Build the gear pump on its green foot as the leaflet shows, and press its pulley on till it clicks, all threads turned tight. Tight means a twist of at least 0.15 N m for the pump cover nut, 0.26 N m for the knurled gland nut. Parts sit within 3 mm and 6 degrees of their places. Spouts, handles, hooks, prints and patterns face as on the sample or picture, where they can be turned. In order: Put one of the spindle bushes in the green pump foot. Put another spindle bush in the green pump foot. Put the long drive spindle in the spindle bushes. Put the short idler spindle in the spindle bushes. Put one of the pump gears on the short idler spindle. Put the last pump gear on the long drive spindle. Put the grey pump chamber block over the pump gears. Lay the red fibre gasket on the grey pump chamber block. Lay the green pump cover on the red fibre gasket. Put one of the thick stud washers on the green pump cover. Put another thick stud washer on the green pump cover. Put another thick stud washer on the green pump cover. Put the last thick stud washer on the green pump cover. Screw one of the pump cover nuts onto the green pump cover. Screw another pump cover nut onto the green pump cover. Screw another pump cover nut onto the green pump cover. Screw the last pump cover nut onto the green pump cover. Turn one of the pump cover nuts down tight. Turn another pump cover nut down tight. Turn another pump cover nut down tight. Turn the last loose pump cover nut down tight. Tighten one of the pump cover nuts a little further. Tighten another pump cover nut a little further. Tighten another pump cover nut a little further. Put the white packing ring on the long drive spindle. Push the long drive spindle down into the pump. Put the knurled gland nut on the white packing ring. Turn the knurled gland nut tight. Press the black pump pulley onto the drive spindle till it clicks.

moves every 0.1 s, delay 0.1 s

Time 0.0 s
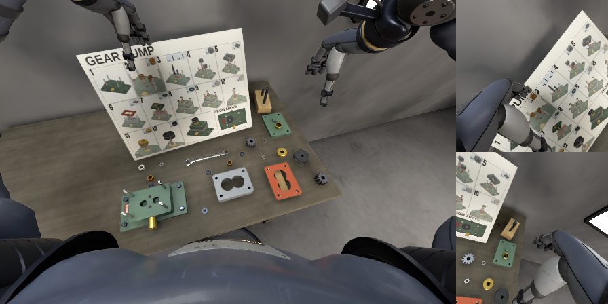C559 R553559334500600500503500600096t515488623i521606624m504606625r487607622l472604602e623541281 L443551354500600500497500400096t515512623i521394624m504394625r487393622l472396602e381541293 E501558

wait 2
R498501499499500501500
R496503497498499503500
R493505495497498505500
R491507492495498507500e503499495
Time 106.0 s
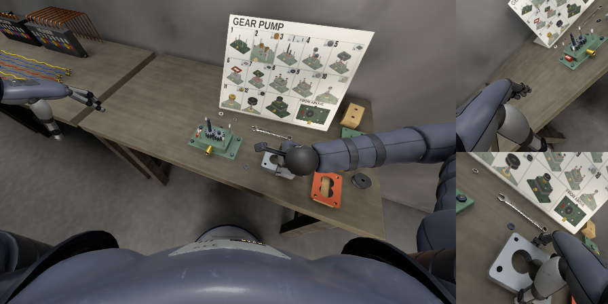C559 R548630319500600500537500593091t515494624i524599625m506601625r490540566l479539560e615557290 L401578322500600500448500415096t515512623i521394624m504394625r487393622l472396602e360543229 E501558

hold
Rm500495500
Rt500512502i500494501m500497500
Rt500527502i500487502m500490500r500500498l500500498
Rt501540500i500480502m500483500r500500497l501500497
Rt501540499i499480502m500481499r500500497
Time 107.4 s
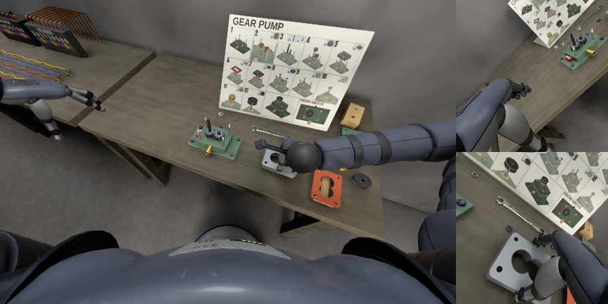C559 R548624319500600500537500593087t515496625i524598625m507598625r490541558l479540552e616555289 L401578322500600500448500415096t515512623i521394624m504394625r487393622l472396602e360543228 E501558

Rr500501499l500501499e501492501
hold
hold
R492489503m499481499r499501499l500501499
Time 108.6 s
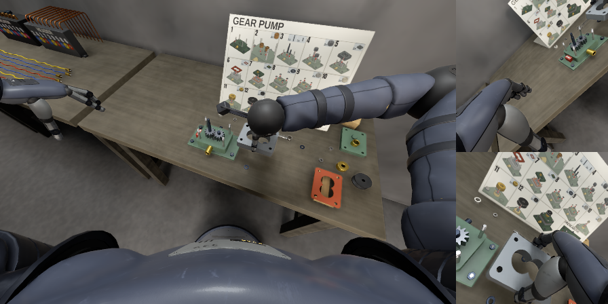C559 R520604331501600500539500592087t515496625i524598625m506598625r490542556l478542551e589545309 L401578321500600500448500415096t515512623i521394624m504394625r487393622l472396602e360543228 E501558

R455473514e456474515 Le501501501
R456473516e457475511
R456473518t503539499r500501500e458480508
R456479518501499501500e458489506
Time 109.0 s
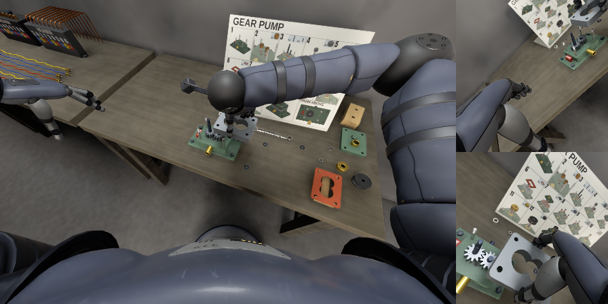C559 R501594338501600499540500592087t515496625i524598625m506598625r490542556l478542551e570536315 L401578322500600500448500415096t515512623i521394624m504394625r487393622l472396602e360544228 E501558

R457485518e461494504
R469505513e471504503
R483523507e482515503
R495528502e492515502
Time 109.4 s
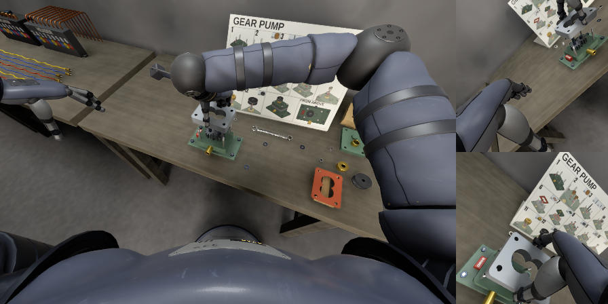C559 R487597344501600500539500592087t517496625i524598625m506598626r490543556l478542551e557539316 L401578322500600500448500415096t515512623i521394624m504394625r487393622l472396602e361544228 E501558

R501520500e498511501
R502508499e501505500
R501499498t500539498e501501500 Le500498500
Re501498500
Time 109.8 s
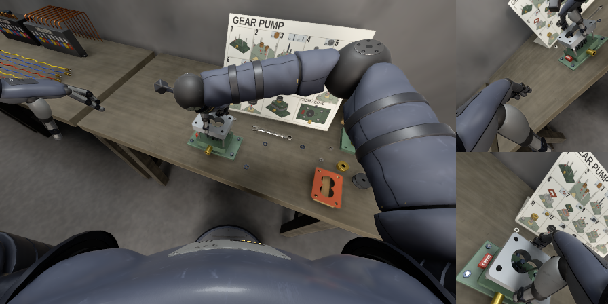C559 R486603345500600500539500592087t516496625i523598625m506598626r490543556l478542551e556541317 L401577321500600500448500415096t515512623i521394624m504394625r487393622l472396602e360544228 E501558

hold
hold
hold
hold
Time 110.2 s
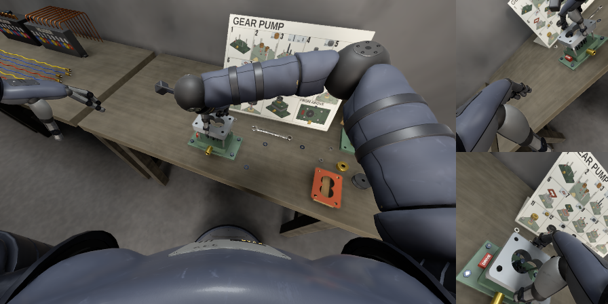C559 R486603345500600500539500592086t516496625i524598625m506598626r490543556l478542551e556542317 L401578321500600500448500415096t515512623i521394624m504394625r487393622l472396602e360543228 E501558

R501494499
hold
hold
Rt499538499m500481499
hold
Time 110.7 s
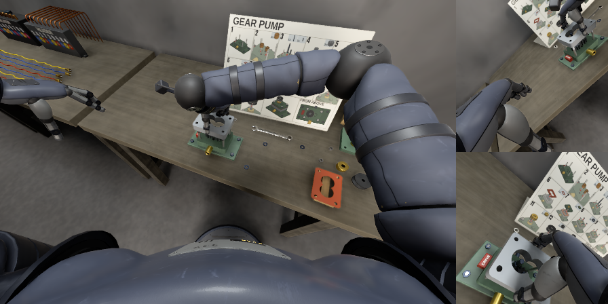C559 R487603345500600500539500592087t516496625i524598625m506598626r490543556l478542551e557542317 L401578321500600500448500415096t515512623i521394624m504394625r487393622l472396602e360543228 E501558

R500497498500499500500
R500499498
R500499498499499499500
R500497499
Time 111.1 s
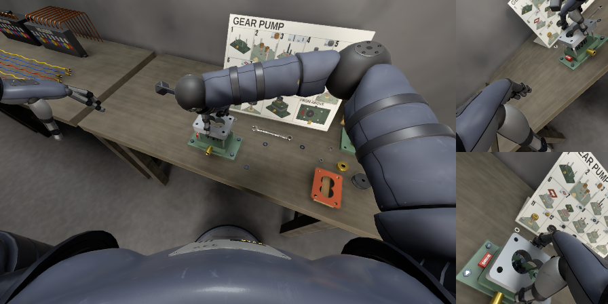C559 R487604344500600500538500593087t514496624i524598625m507598626r490543556l478542551e556542317 L401578322500600500448500415096t515512623i521394624m504394625r487393622l472396602e360543228 E501558

Rt502538499i498480502
hold
hold
R500496499501501501500
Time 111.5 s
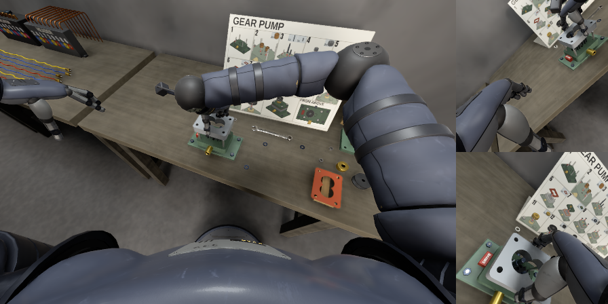C559 R486604344501600499537500593087t514496625i523598626m507598626r490543556l478542551e556542317 L401578321500600500448500415096t515512623i521394624m504394625r487393622l472396602e360543228 E501558

hold
R500497499500501500500
R500498499
R500499498t503538499
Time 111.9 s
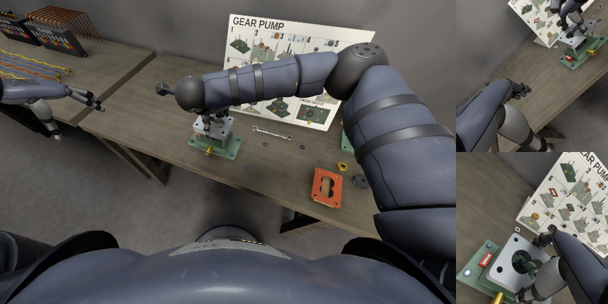C559 R486605344500600499539500592087t514496625i523598626m506598626r490543556l478542551e556543317 L401578321500600500448500415096t515512623i521394624m504394625r487393622l472396602e360543228 E501558

R501499499
R501501499
R500504499
R500508499
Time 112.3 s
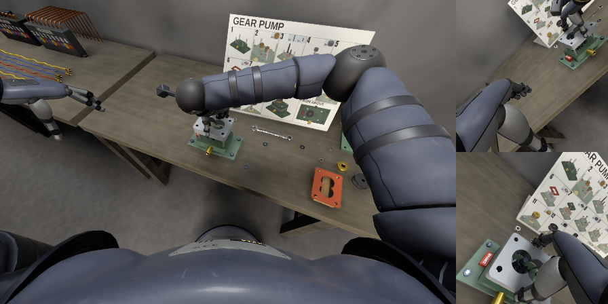C559 R486607344501600499539500592087t516496625i523598626m506598626r490543556l478542551e556544317 L401578322500600500448500415096t515512623i521394624m504394625r487393622l472396602e360543228 E501558

R500509499
R501507499
R500504499
R500500499e498499500
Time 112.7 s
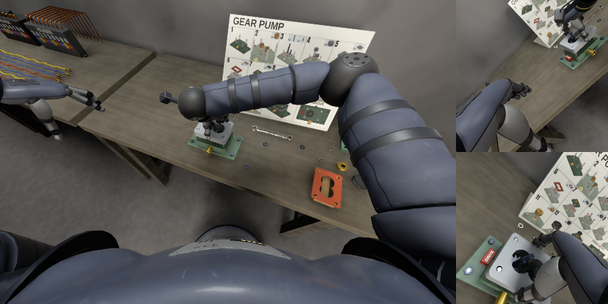C559 R486612344501600499539500592087t515496625i523598626m507598626r490543556l478542551e555547317 L401578321500600500448500415096t515512623i521394624m504394625r487393622l472396602e360543228 E501558

R500498499e499498500
R500500499e499499500
R500504499e499502501
R500506499e498504500
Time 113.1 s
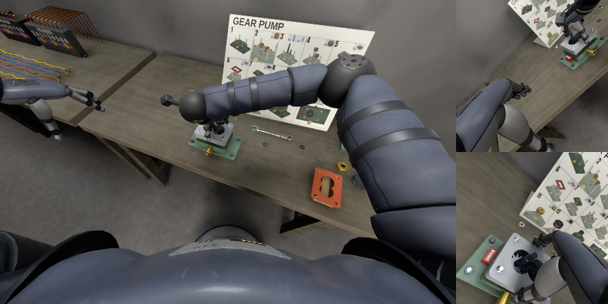C559 R486615345501600499539500592087t515496625i523598626m507598626r490543556l478542551e555548317 L401578322500600500448500415096t515512623i521394624m504394625r487393622l472396602e360543228 E501558

R500506499e497504500
R500504499e498503500
R500501499e498501500
Re499500500
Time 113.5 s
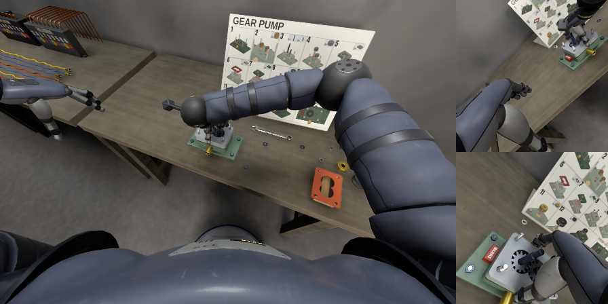C559 R486618345501600499539500592087t515496625i523598626m507598626r490543556l478542551e555549317 L401578321500600500448500415096t515512623i521394624m504394625r487393622l472396602e360543228 E501558

R501497499
hold
hold
R500500499t500529501i499485502m500486500
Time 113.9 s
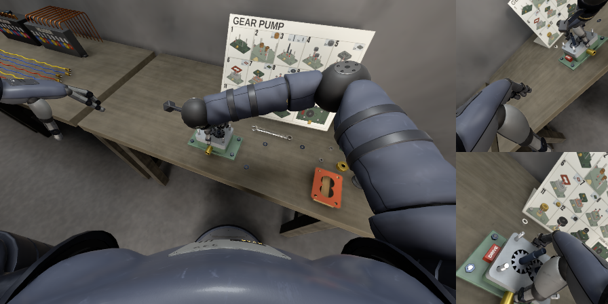C559 R486618345500600499539500592087t515496625i523598626m507598626r490543556l478542551e555550317 L401578322500600500448500415096t515512623i521394624m504394625r487393622l472396602e360544228 E501558

Rt500510501i500495501m500495500
Rt500499500i500501500m500501500
Rt500498500i500502500m500502500
R500499499t500497500i500503500m500503500
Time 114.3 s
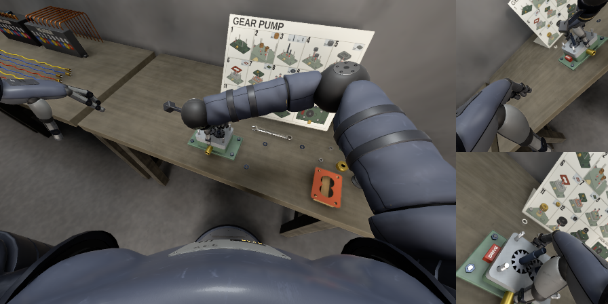C559 R486619345500600500539500592092t515493624i523600625m506600626r490543556l478542551e554550317 L401578322500600500448500415096t515512623i521394624m504394625r487393622l472396602e360543229 E501558

Rt500497500m500504500
R501498499t500496499i500504499m500505500r500499502l501498503
R501497500r500498506l501497504
R500492500t500497499r500499504l500499504
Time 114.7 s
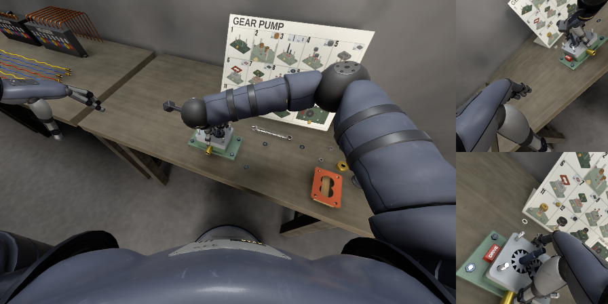C559 R486618345500600500539500592096t515490624i523604625m506605626r490542558l478541552e555550317 L401578322500600500448500415096t515512623i521394624m504394625r487393622l472396602e360544229 E501558

R501486499500499500500l500499502
R504480498500495500500r500500502l500500502
R508476497500489500500e519481499
R518478494500485500500r500500502l501500502e531478497
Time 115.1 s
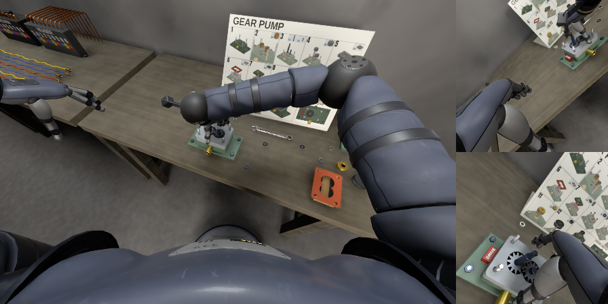C559 R488610344500600500531500595096t515488623i523605624m506606626r490541562l478540556e559545317 L401578322500600500448500415096t515512623i521394624m504394625r487393622l472396602e360544229 E501558

R528483491500483500500r500500502
R538490488500482500500r500500502l500500502
R545495486500482500500r500500502l500500502
R548500484500482500500
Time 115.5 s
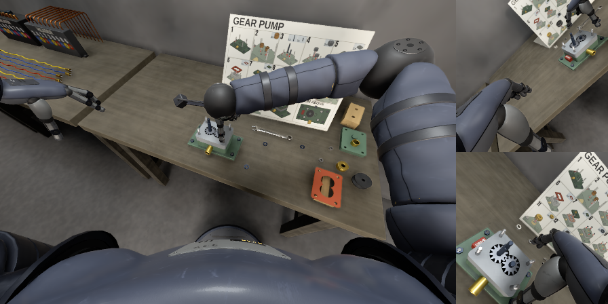C559 R500605340501600500508500600096t515488623i523605624m506606626r490541564l478539558e581540312 L401578322500600500448500415096t515512623i521394624m504394625r487393622l472396602e360544229 E501558

R549503483500483500500r500499501e564496471
R549505481499483500500r500499501e563498464
R547507480499482500500e561502458
R544508478500482500500e554505454
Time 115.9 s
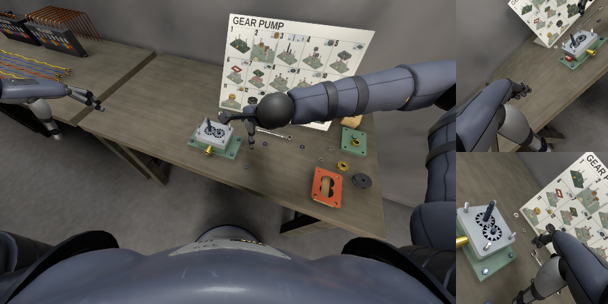C559 R524607331500600500478500598096t515488623i523605624m506606626r490540566l478539559e608540297 L401578322500600500448500415096t515512623i521394624m504394625r487393622l472396602e360544229 E501558

R541509475500482500500e548507450
R541510473499482500500e546506443
R542509472499483500500
R544507472500483500500
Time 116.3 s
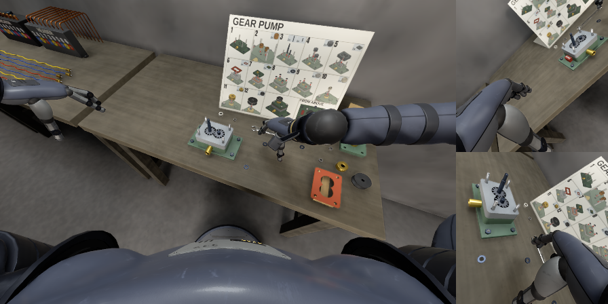C559 R539611321500600500456500590096t515488623i523605624m506606626r490540566l478539559e628543273 L401578322500600500448500415096t515512623i521394624m504394625r487393622l472396602e360543229 E501558

R545506472500483500500
R546505474500484499500
R546504475500484499500
R546504475500483500500
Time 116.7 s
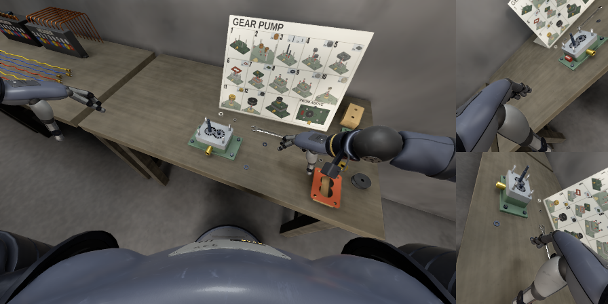C559 R558613309500600501436500577096t515488623i523605624m506606626r490540566l478539559e637549239 L401578322500600500448500415096t515512623i521394624m504394625r487393622l472396602e360543229 E501558

R546506475500483500500
R543509477499482499500
R537511480499481499500
R527515485500482500500
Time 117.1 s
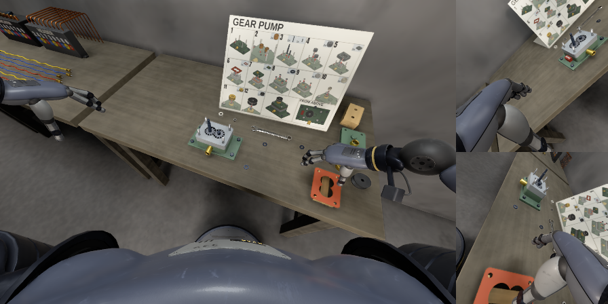C559 R577616299500600501419500558096t515488623i523605624m506606626r490540566l478539559e635554218 L401578322500600500448500415096t515512623i521394624m504394625r487393622l472396602e360544229 E501558

R518517491500485500500
R509518496500490499500
R503517499500494499500
R500511499
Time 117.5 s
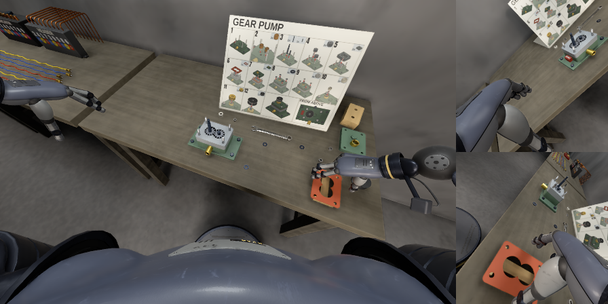C559 R584624295500600501409499542096t515488623i523605624m506606626r490540566l478539559e635553218 L401578322500600500448500415096t515512623i521394624m504394625r487393622l472396602e360543229 E501558

hold
hold
hold
hold
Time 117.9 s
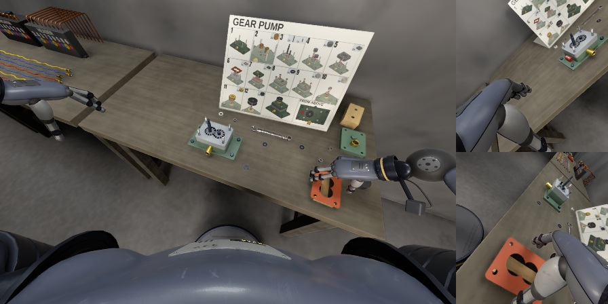C559 R584625295500600501409500541096t515488623i523605624m506606626r490540566l478539559e635553218 L401578322500600500448500415096t515512623i521394624m504394625r487393622l472396602e360543229 E501558

hold
R500500501
R499501501
R499501501
hold
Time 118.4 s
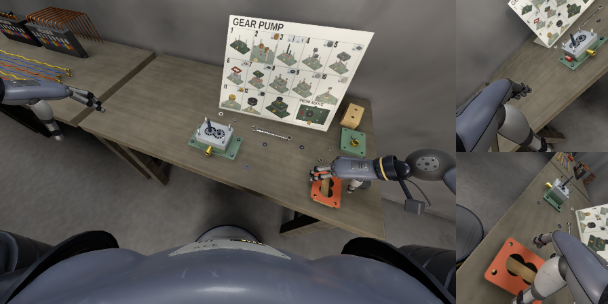C559 R584626295500600501409500541096t515488623i523605624m506606626r490540566l478539559e636553219 L401578322500600500448500415096t515512623i521394624m504394625r487393622l472396602e360543229 E501558

hold
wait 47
R500503500
R500507500
R500510500499500500500
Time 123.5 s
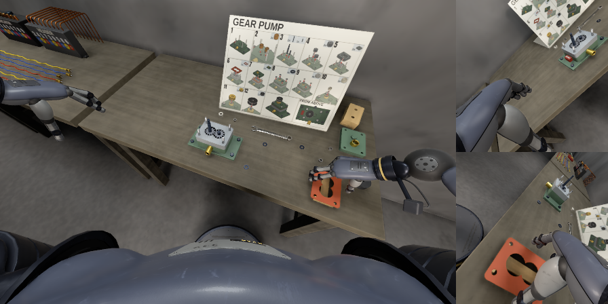C559 R584628295500600500409500541096t515488623i523605624m506606626r490540566l478539559e636553220 L401578322500600500448500415096t515512623i521394624m504394625r487393622l472396602e360543229 E501558

R501510500
R501509500
R500507500
R499504499
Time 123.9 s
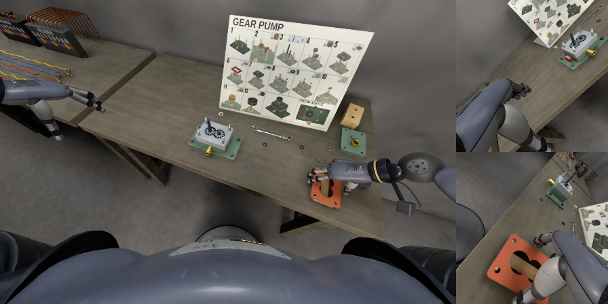C559 R584631295500600500409500541096t515488623i523605624m506606626r490540566l478539559e636552222 L401578322500600500448500415096t515512623i521394624m504394625r487393622l472396602e360543229 E501558

hold
R500500500
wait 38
Rt500508502i500494501m500497500
Ri500493501m500496500
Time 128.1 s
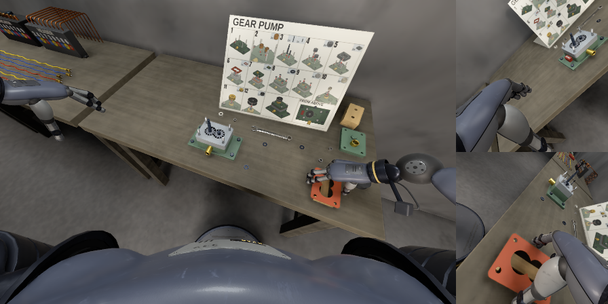C559 R584631295500600500409500541096t515489623i523603625m506605626r490540566l478539559e636552222 L401578322500600500448500415096t515512623i521394624m504394625r487393622l472396602e360543229 E501558

Rt500507501i501494501m500496500
Rt500501500i501500500m500496500
Rm500496500
Rt500503501i499497501m500500499
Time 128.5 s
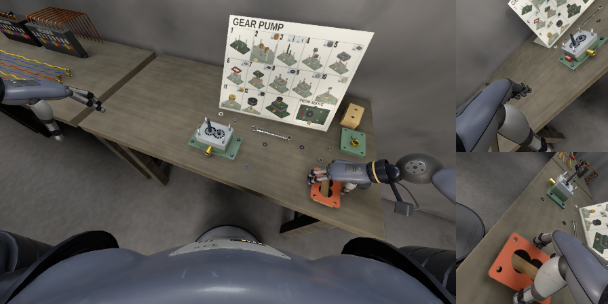C559 R584631295500600500409500541091t515493624i524600625m506599626r490540566l478539559e636552222 L401578322500600500448500415096t515512623i521394624m504394625r487393622l472396602e360543229 E501558

Rt500505501m500501500r500500498l501500498
Ri500497500r500500497
Rl500500498
Rm500499500r500501498l500500498
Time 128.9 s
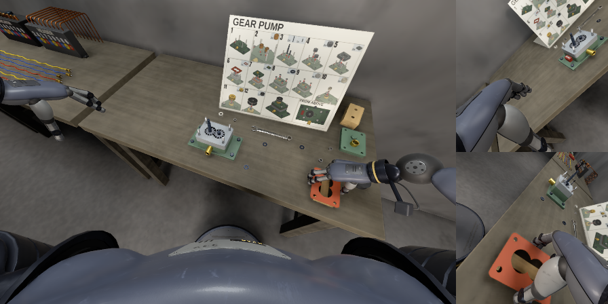C559 R584631295500600500409500541090t515495625i524600625m506601626r490540563l479540557e636552222 L401578322500600500448500415096t515512623i521394624m504394625r487393622l472396602e360543229 E501558

hold
R500499500r500501499
R500496500
R500493500
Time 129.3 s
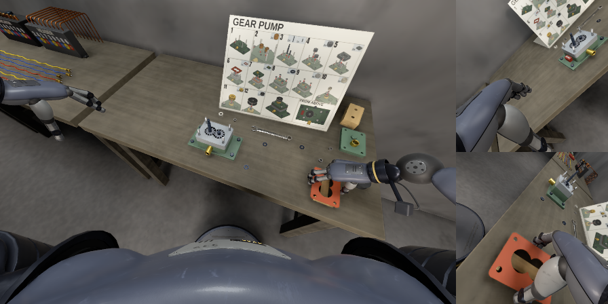C559 R584631295500600500409500541090t515495625i524600625m506600625r490541562l479540556e636552222 L401578322500600500448500415096t515512623i521394624m504394625r487393622l472396602e360543229 E501558

R500491500
R500491500
R500494500
hold
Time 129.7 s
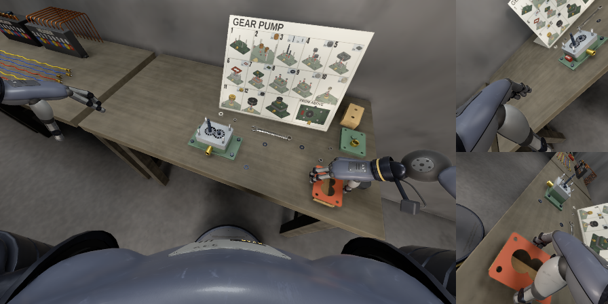C559 R584627295500600500409500541090t515495625i524600625m506600625r490541562l479540556e636552220 L401578322500600500448500415096t515512623i521394624m504394625r487393622l472396602e360543229 E501558

hold
R499497501500504500500
R495493503500508500500
R488490507500512500500
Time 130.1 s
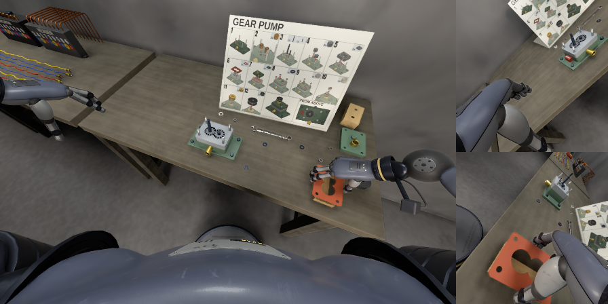C559 R582625296500600500412500548090t515495625i524600625m506600625r490541562l479540556e636552219 L401578322500600500448500415096t515512623i521394624m504394625r487393622l472396602e360543229 E501558

R480487512500515500500
R470485517500517500500
R463485522500518500500
R458485525500517501500
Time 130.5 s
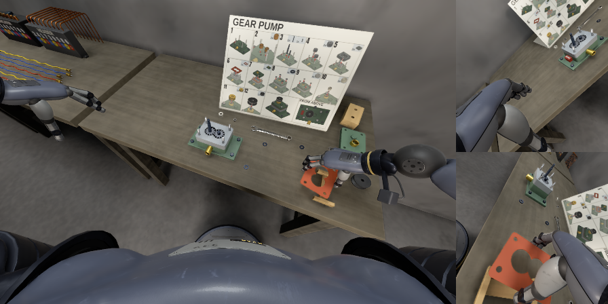C559 R569619304500600500427500568090t515495625i524600625m506600625r490541562l479540556e637551228 L401578322500600500448500415096t515512623i521394624m504394625r487393622l472396602e360543229 E501558

R456485527501516501500
R456485526500516500500
R456485525500517500500
R455485525500517500500
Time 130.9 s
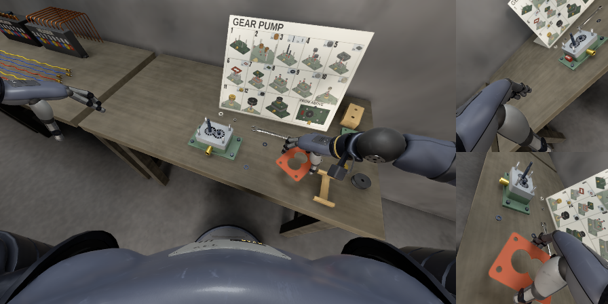C559 R550613316500600500445500583090t515495625i524600625m506600625r490541562l479540556e634547255 L401578322500600500448500415096t515512623i521394624m504394625r487393622l472396602e360543229 E501558

R454485524500518501500
R454486523500518501500e464491569
R454486521501518500500e456490566
R454485520501518500500e451490560
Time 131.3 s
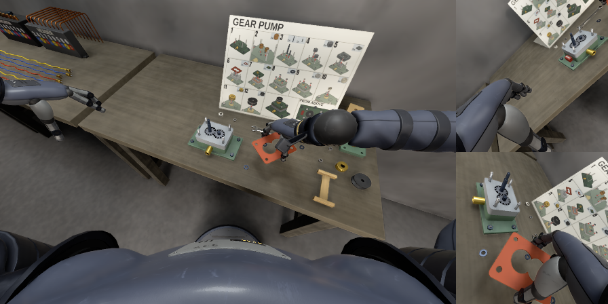C559 R533607324500600500465500594090t515495625i524600625m506600625r490541562l479540556e619543285 L401578322500600500448500415096t515512623i521394624m504394625r487393622l472396602e360543229 E501558

R453485520500518500500e445491554
R453485520500518500500e443491547
R453485519500518500500e441491539
R453485520500517500500e439492532
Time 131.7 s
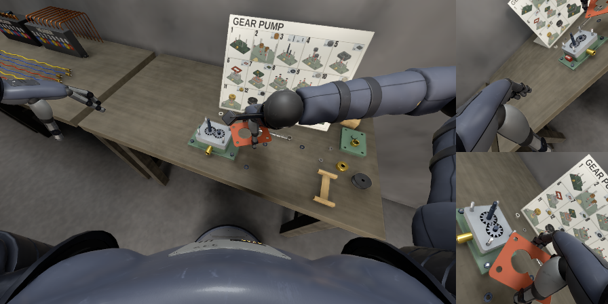C559 R512600333500600500492500600090t515495625i524600625m506600625r490541562l479540556e595539306 L401578322500600500448500415096t515512623i521394624m504394625r487393622l472396602e360544229 E501558

R454486519500517500500e441493525
R457489518501518500500e442494519
R461493517501518500500
R467499514500517500500
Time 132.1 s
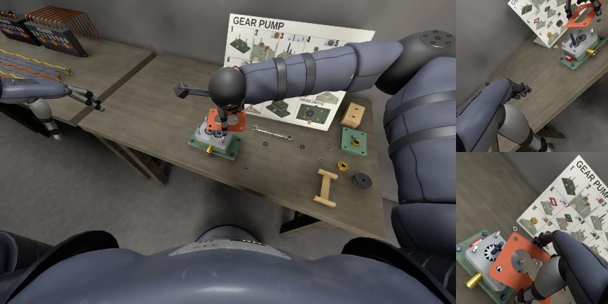C559 R494595342500600500518500598090t515495625i524600625m506600625r490541562l479540556e570537315 L401578322500600500448500415096t515512623i521394624m504394625r487393622l472396602e360544229 E501558

R475507510500517501500
R486518506501514501500
R494527502501509500500
R499527501500504500500
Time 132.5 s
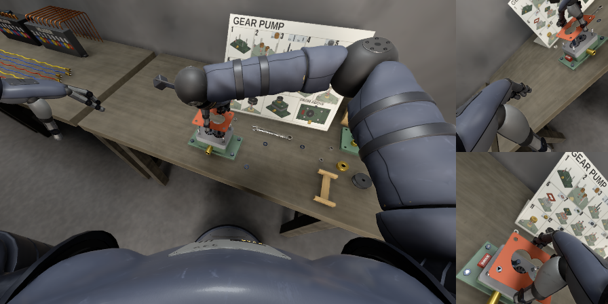C559 R486604345500600500539500592090t515495625i524600625m506600625r490541562l479540556e557542317 L401578322500600500448500415096t515512623i521394624m504394625r487393622l472396602e360544229 E501558

R500522500
R501513500e500503500
Re499499500 Le500498500
hold
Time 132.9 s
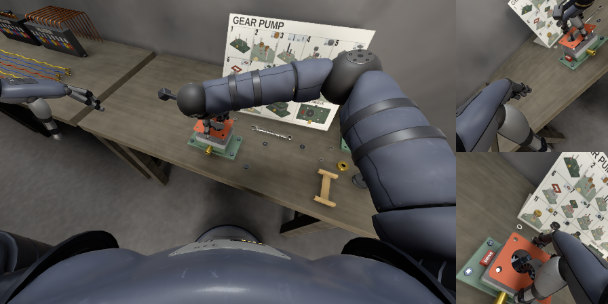C559 R486609345500600500539500592090t515495625i524600625m506600625r490541562l479540556e556545317 L401578322500600500448500415096t515512623i521394624m504394625r487393622l472396602e360544229 E501558

hold
hold
hold
R501502500499501501500
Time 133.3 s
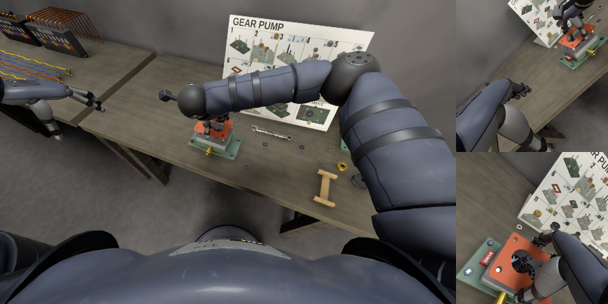C559 R486609345500600500539500592090t515495625i524600625m506600625r490541562l479540556e556546317 L401578322500600500448500415096t515512623i521394624m504394625r487393622l472396602e360544229 E501558

R501505500499501502500
R500505500499500502500
R500503500
R501502500
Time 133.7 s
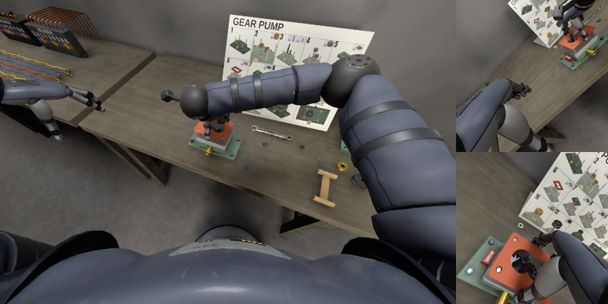C559 R486611345497600499539502592090t515495625i524600625m506600625r490541562l479540556e557547317 L401578322500600500448500415096t515512623i521394624m504394625r487393622l472396602e360544229 E501558

R501502500
R499501500
hold
R499500499
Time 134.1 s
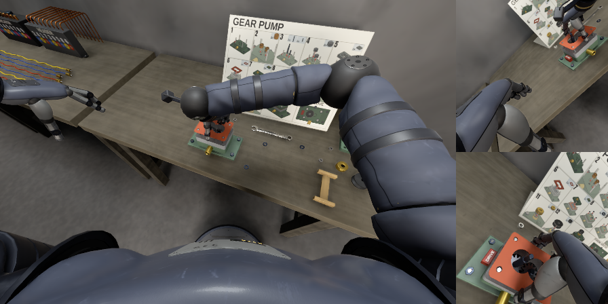C559 R486612345498600499539502592090t515495625i524600625m506600625r490541562l479540556e557548317 L401578322500600500448500415096t515512623i521394624m504394625r487393622l472396602e360544229 E501558

R500500498
R501501499
R502501500
R501501500i499496501
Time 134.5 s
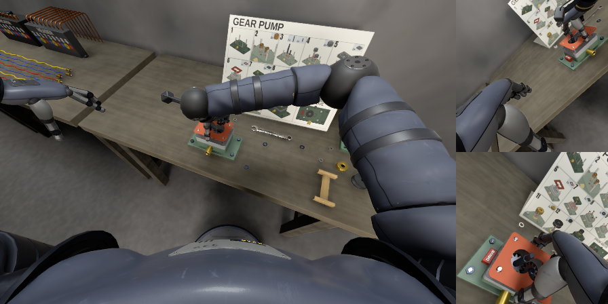C559 R486612345498600499539502592090t515495625i524600625m506600625r490541562l479540556e557548317 L401578322500600500448500415096t515512623i521394624m504394625r487393622l472396602e360544229 E501558

R500502500
hold
hold
hold
R500504500
